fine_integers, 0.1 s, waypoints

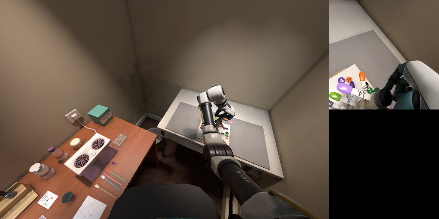R 532 -388 968, 0 0 -100, -13 -99 0, 17, tips 16 24 107, 17 69 108, 7 44 73, -10 41 63, -21 38 57. Base. Camera 77 -5 1516, 70 -1 -72, -2 -100 0
53152,-38832,96830,-31329,2108,35,1726,1635,2424,10663,1693,6923,10786,657,4375,7270,-953,4064,6300,-2096,3832,5731,0,0,0

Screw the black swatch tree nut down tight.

53163,-38838,97934,-31302,2065,22,2425,1635,1923,10663,1592,7423,10786,658,4305,7409,-953,4064,6500,-2098,3848,5890,-6,1,2
